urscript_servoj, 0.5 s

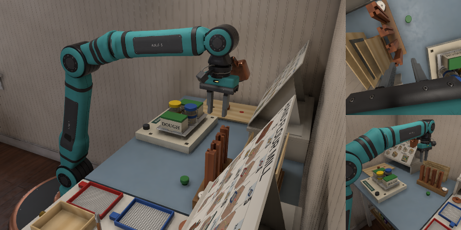R joints 19 11 73 -1 96 -83, 721 -227 232, -2 -2 -100, -90 44 1, 39. Base. Camera 674 -1053 616, -10 89 -44, 99 11 -2
servoj([0.3242, 0.1886, 1.2746, -0.0229, 1.6832, -1.4429])
rq_move(166)
set_base([0.000, 0.000, 0.0000])

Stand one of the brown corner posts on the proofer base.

servoj([0.3853, 0.2291, 1.2574, 0.0006, 1.6545, -1.6461])
set_base([0.000, 0.000, -0.0001])
